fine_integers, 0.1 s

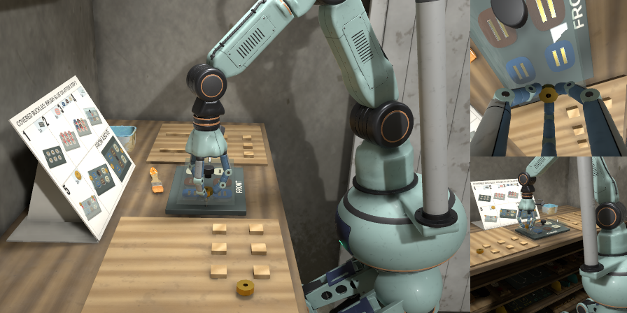R 396 136 62, -1 1 -100, -65 76 1, 26, tips 0 -21 146, 18 10 146, -18 11 147. Base. Camera 361 1170 539, -3 -93 -36, -100 2 3
39632,13583,6204,10939,-29390,-184,2565,0,-2108,14644,1803,959,14622,-1759,1142,14662,0,0,0

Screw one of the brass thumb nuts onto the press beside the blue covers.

39629,13585,6204,3497,-31108,-188,1065,0,-1082,14205,403,298,13903,-425,182,13926,-2,-1,0
